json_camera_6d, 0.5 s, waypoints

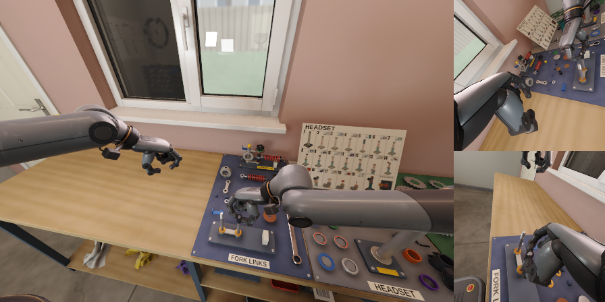R 39 216 481, -21 92 34, -71 -38 60, 5, tips 17 31 107, 25 58 109, 6 45 64, -14 43 56. L -200 61 494, 1 81 58, -79 37 -50, 13, tips 17 -25 108, 26 -67 109, 6 -44 75, -13 -40 67. Base. Camera 568, 0 -81 -58
{"right": {"position": [0.039, 0.216, 0.481], "rotation": [-0.678, 0.117, -0.726, -0.706, -0.380, 0.598], "gripper": 0.005, "thumb": [0.017, 0.031, 0.107], "index": [0.025, 0.058, 0.109], "middle": [0.006, 0.045, 0.064], "ring": [-0.014, 0.043, 0.056]}, "left": {"position": [-0.200, 0.061, 0.494], "rotation": [0.619, 0.451, -0.643, -0.786, 0.366, -0.499], "gripper": 0.013, "thumb": [0.017, -0.025, 0.108], "index": [0.026, -0.067, 0.109], "middle": [0.006, -0.044, 0.075], "ring": [-0.013, -0.040, 0.067]}, "base": [0.000, 0.000, 0.000]}

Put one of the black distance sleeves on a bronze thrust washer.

{"right": {"position": [0.039, 0.252, 0.506], "rotation": [-0.677, 0.118, -0.726, -0.706, -0.381, 0.597], "gripper": 0.000, "thumb": [0.019, 0.035, 0.106], "index": [0.025, 0.054, 0.107], "middle": [0.006, 0.045, 0.064], "ring": [-0.013, 0.043, 0.056]}, "left": {"position": [-0.201, 0.061, 0.493], "rotation": [0.619, 0.451, -0.643, -0.786, 0.366, -0.499], "gripper": 0.013, "thumb": [0.017, -0.025, 0.108], "index": [0.026, -0.067, 0.109], "middle": [0.006, -0.044, 0.075], "ring": [-0.013, -0.040, 0.067]}, "base": [0.000, 0.000, 0.000]}
